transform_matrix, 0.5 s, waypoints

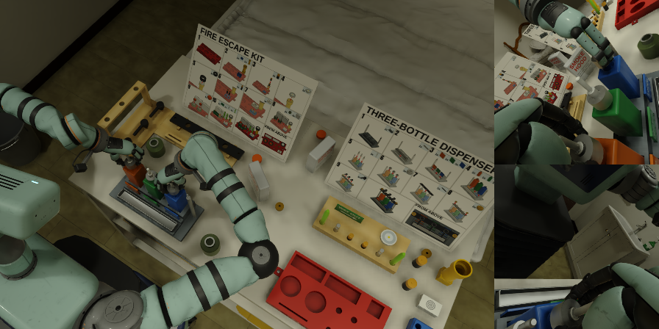R 430 -75 162, 0 1 -100, -64 77 1, 24, tips 13 20 104, 20 56 105, 5 57 105. L 429 75 164, 0 -1 -100, -71 71 0, 25, tips 13 -20 104, 20 -58 106, 5 -58 105. Base. Camera 159 -490 1192, 38 24 -89, 54 -84 0
right matrix: -0.768 -0.640 -0.001 0.430 -0.640 0.768 0.010 -0.075 -0.005 0.008 -1.000 0.162; gripper: 0.024; thumb: 0.013 0.020 0.104; index: 0.020 0.056 0.105; middle: 0.005 0.057 0.105
left matrix: -0.709 -0.706 0.000 0.429 -0.706 0.709 -0.005 0.075 0.004 -0.004 -1.000 0.164; gripper: 0.025; thumb: 0.013 -0.020 0.104; index: 0.020 -0.058 0.106; middle: 0.005 -0.058 0.105
base: 0.000 0.000 0.000

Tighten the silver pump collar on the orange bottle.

right matrix: -0.964 -0.265 -0.004 0.430 -0.265 0.964 -0.003 -0.075 0.005 -0.002 -1.000 0.162; gripper: 0.009; thumb: 0.016 0.041 0.098; index: 0.018 0.045 0.103; middle: 0.005 0.047 0.102
left matrix: -0.876 -0.483 0.004 0.430 -0.483 0.876 -0.002 0.075 -0.002 -0.004 -1.000 0.163; gripper: 0.010; thumb: 0.014 -0.041 0.098; index: 0.019 -0.046 0.103; middle: 0.005 -0.048 0.101
